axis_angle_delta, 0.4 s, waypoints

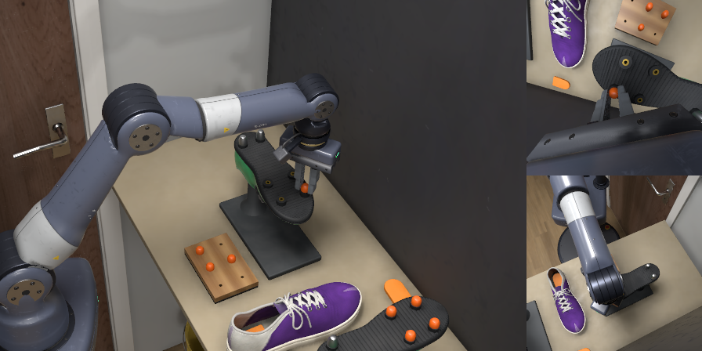R 598 193 214, 0 0 -100, -87 49 0, 16. Camera 377 -1030 1442, 8 71 -70, 100 -7 4

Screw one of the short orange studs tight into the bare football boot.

position: -0.1 0.0 -0.1; rotation: 0.00 0.00 -1.00 52.2; gripper: 0.0
